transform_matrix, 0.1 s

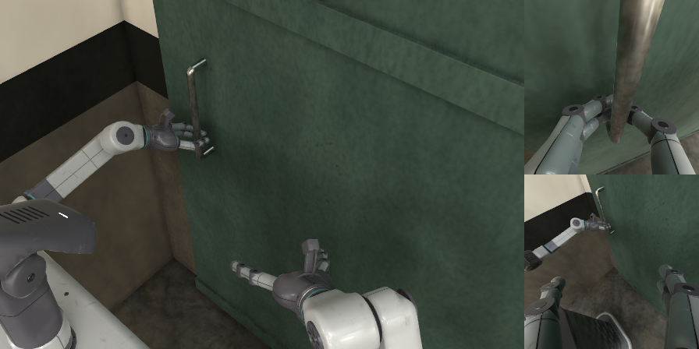R 362 -91 1262, 41 73 -55, 78 -59 -19, 126, tips 0 -75 146, 12 74 147, -12 74 147. L 673 433 1021, 86 -30 -40, -33 -94 0, 0, tips 0 18 148, 12 4 142, -12 -2 145. Camera -40 -384 2014, 52 44 -73, 64 -76 0
right matrix: 0.464 0.783 0.414 0.362 0.351 -0.592 0.725 -0.091 0.813 -0.191 -0.549 1.262; gripper: 0.126; thumb: 0.000 -0.075 0.146; index: 0.012 0.074 0.147; middle: -0.012 0.074 0.147
left matrix: 0.378 -0.334 0.863 0.673 -0.138 -0.943 -0.304 0.433 0.915 -0.004 -0.403 1.021; gripper: 0.000; thumb: 0.000 0.018 0.148; index: 0.012 0.004 0.142; middle: -0.012 -0.002 0.145

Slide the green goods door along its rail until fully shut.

right matrix: 0.464 0.782 0.417 0.361 0.350 -0.594 0.725 -0.092 0.814 -0.191 -0.549 1.262
left matrix: 0.378 -0.341 0.861 0.671 -0.141 -0.940 -0.310 0.431 0.915 -0.004 -0.404 1.021; thumb: 0.000 0.016 0.145; index: 0.012 -0.005 0.143; middle: -0.012 -0.009 0.144
